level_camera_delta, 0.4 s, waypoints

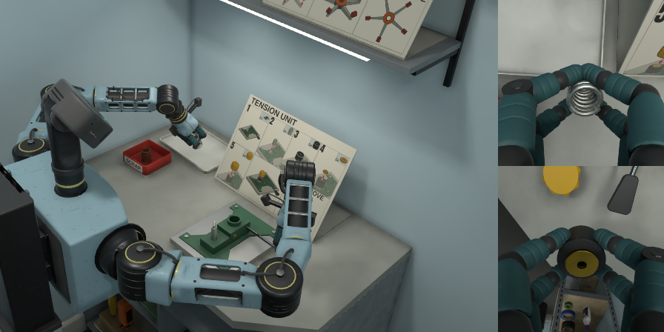R 165 1022 1107, 0 100 0, 50 0 87, 20, tips 20 -17 130, 19 19 130, -19 19 130, -19 -18 130. L -110 1047 1611, 35 86 37, 73 0 -69, 0, tips 20 6 126, 19 -4 126, -19 -9 128, -19 13 130. Base. Camera 1954, 3 58 82, 100 -6 0

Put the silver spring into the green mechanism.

R500500500500500500485t497525488i508462475m508461474r508537477 L536484327493525507500t499484491i500526482m500531477r500465476 B500500500
